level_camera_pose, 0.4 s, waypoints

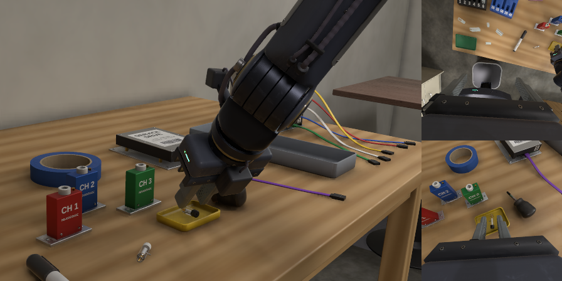R -6 271 717, -35 77 54, 84 1 54, 23. L -120 -49 318, 0 100 0, 46 0 89, 110. Camera 308, 2 26 97, 100 -6 0
R499568429465577554584501554023 L470488330500600500546500589110

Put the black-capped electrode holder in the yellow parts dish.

R499566429465577554584501555023
